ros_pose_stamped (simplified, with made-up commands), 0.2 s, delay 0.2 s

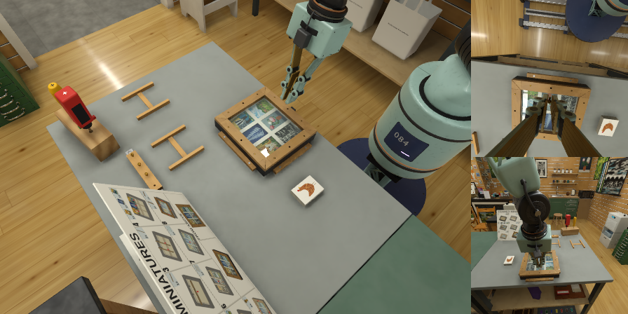R 473 -290 935, 24 0 -97, 0 100 0, 8. Base. Camera 972 73 1583, -32 -39 -86, -78 62 1
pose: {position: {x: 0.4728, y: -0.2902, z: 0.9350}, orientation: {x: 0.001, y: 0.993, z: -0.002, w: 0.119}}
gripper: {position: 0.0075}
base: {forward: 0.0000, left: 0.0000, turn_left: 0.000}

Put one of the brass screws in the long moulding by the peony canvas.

pose: {position: {x: 0.4614, y: -0.2894, z: 0.9221}, orientation: {x: 0.000, y: 0.994, z: 0.000, w: 0.106}}
gripper: {position: 0.0002}
base: {forward: -0.0001, left: 0.0001, turn_left: 0.000}
